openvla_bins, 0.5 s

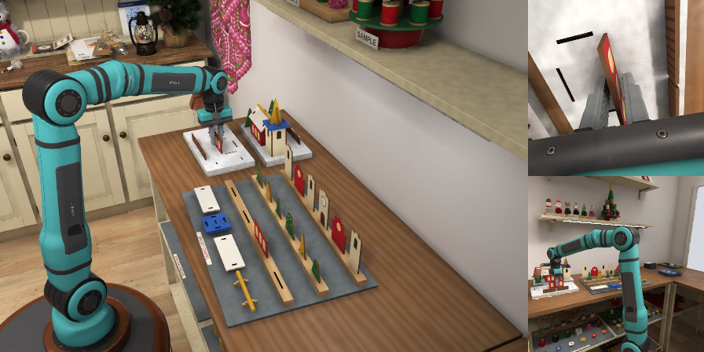R -166 -125 1748, 2 84 54, -92 22 -32, 17. Base. Camera 893, -2 -84 -54

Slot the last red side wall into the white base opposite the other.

127 108 115 128 128 128 40 128 128 128
